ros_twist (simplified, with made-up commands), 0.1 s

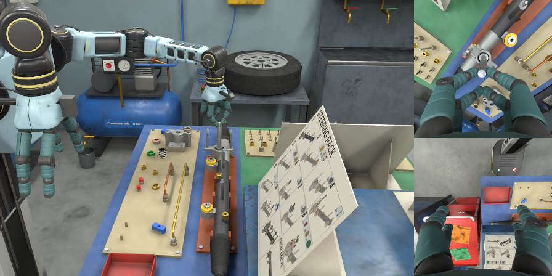R 309 -361 411, 0 0 -100, 0 100 0, 112, tips 19 -66 131, 19 66 131, -19 66 131, -19 -66 131. L 549 320 173, 3 2 -100, -76 -65 -4, 9, tips 19 11 130, 19 -14 131, -19 -4 128, -19 6 128. Base. Camera 594 -893 757, -5 88 -47, 100 6 0

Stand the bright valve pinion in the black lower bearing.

right_twist: {linear: {x: 0.000, y: 0.000, z: 0.000}, angular: {x: 0.00, y: 0.00, z: 0.00}}
right_gripper: {position: 0.112}
right_thumb: {thumb_x: 0.000, thumb_y: 0.000, thumb_z: 0.000}
right_index: {index_x: 0.000, index_y: 0.000, index_z: 0.000}
right_middle: {middle_x: 0.000, middle_y: 0.000, middle_z: 0.000}
right_ring: {ring_x: 0.000, ring_y: 0.000, ring_z: 0.000}
left_twist: {linear: {x: -0.001, y: 0.000, z: -0.024}, angular: {x: 0.00, y: 0.00, z: 0.00}}
left_gripper: {position: 0.000}
left_thumb: {thumb_x: 0.000, thumb_y: 0.000, thumb_z: 0.000}
left_index: {index_x: 0.000, index_y: 0.000, index_z: 0.000}
left_middle: {middle_x: 0.000, middle_y: 0.000, middle_z: 0.000}
left_ring: {ring_x: 0.000, ring_y: 0.000, ring_z: 0.000}
cmd_vel: {linear: {x: 0.000, y: 0.000}, angular: {z: 0.00}}
